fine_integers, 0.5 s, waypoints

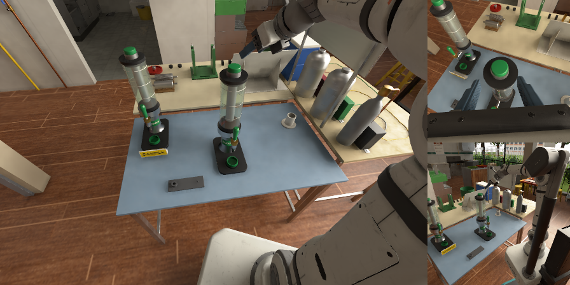R 574 205 1311, 45 55 -70, 77 -63 0, 62. Base. Camera -2 170 1544, 63 17 -76, 26 -96 0
57403,20499,131080,-23726,-11220,-9933,6229,0,0,0

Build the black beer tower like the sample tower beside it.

57273,20263,131299,-23698,-11253,-9929,6229,18,-2,-4
